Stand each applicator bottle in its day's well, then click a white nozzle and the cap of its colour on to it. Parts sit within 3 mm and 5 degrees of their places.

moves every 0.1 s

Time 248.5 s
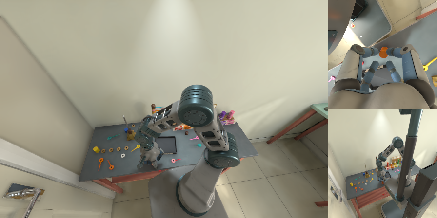C547 R484682310511599489462515591037t500472657i528500657m500528657r472500657e522562309

R500524501
R500520501t500505500i496500500m500495500r505500500
R500513500
R500507500t500505500i496500500m500495500r505500500
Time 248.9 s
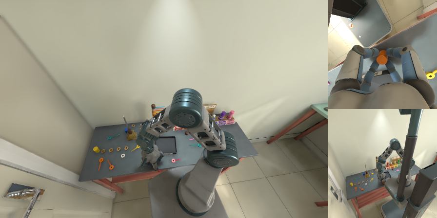C547 R484690310512599489462515591030t500476657i525500657m500525657r475500657e516566310

Rt500505500i496500500m500495500r505500500
Rt500505500i496500500m500495500r505500500
Rt500499500i496500500m500500499r501500500
Rt500508496i490500495m500488494r511500494
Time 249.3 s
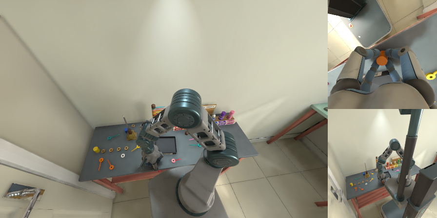C547 R484691310511599489462515591026t500478658i523500658m500523658r478500658e516566310

Rt500523487i468500480m500466479r533500479
Rt500535476i453500461m500451460r548500460
Rt500537472i450500454m500448452r551500453
R500496500t500536473
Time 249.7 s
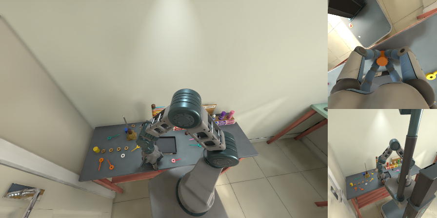C547 R484691310511599489462515591021t500481656i520500656m500520657r480500657e516567310

R501492501
R507489506
R513488512t500535475
R521485519
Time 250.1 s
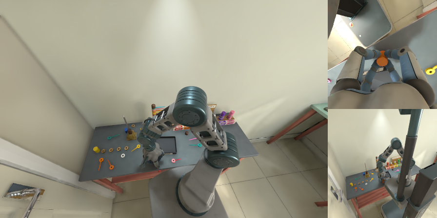C547 R487687313511599489462515591021t500481656i520500656m500520657r480500657e520564310

R527482525
R532481531500498500500
R535481535500496500500
R536482537500493500500
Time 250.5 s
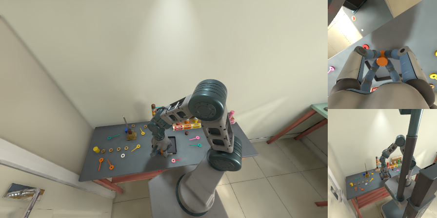C547 R500679325511599489459514590021t500481656i520500656m500520657r480500657e533558312

R536484538501491500500
R535485539501489500500
R535486541501488500500
R534487542501487500500
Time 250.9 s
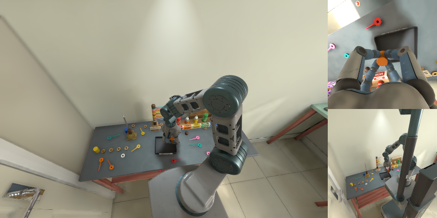C547 R515672343511599492446513583021t500481656i520500656m500520657r480500657e544556313

R533488542501487500500
R531487543501487501500
R530487544501487501500
R530487545501488500500e510506511
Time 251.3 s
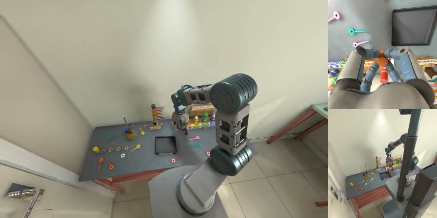C547 R529666361511599494431512571021t500481656i520500656m500520657r480500657e550556317

R528487545501489500500
R526488543501491501500
R523489540501493500500
R519491532501496500500
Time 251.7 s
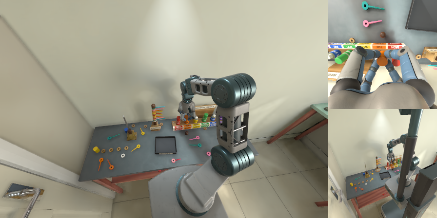C547 R540661379510599496422510561021t500481656i520500656m500520657r480500657e553559324

R514494524
R508499515
R503504507
hold
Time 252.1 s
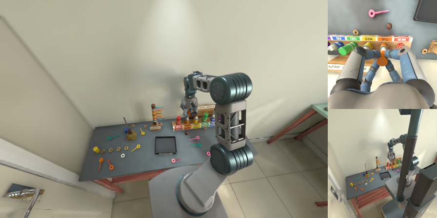C547 R544660387510599497421510560021t500481656i520500656m500520657r480500657e554561328

hold
hold
R500507500
R501514500
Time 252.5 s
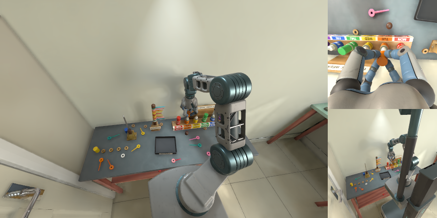C547 R544661387510599497421510560021t500481656i520500656m500520657r480500657e554561328

R501518500
R500517500
R500513499
R500510500
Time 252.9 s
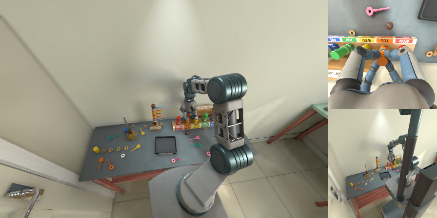C547 R544668387510599497421510560021t500481656i520500656m500520657r480500657e553563331

R500509500
R499509500
R499510500
R500510500
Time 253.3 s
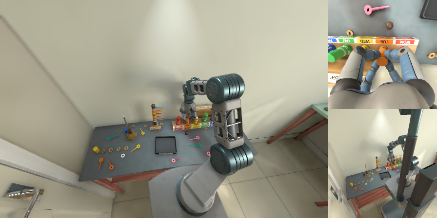C547 R544672387510599497421510560021t500481656i520500656m500520657r481500656e553564333

R500513499
R500516500t500536474
R501516499
R501515499
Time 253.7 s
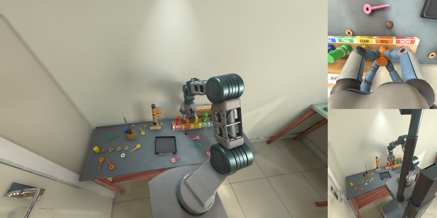C547 R544673388510600498421509561020t500481656i520500656m500520656r481500656e553565334

R500509499
R500502499
R501496500
R501492500
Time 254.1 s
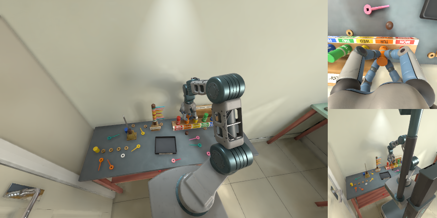C547 R544672387510599497421510560021t500481656i520500656m500520657r480500656e553564332

R500491500
R500494499
Rt500532478i455500463m500453461r546500461
Rt500531479i456500464m500454462r545500463
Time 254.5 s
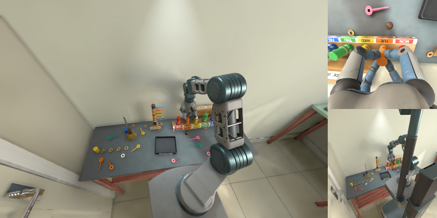C547 R544669387510599497421510560021t500481656i520500656m500520657r480500656e553563331

hold
hold
R500505500
R500509500t500525485i464500475m500463474r537500474
R500508500t500509496i487500493m500486493r514500493
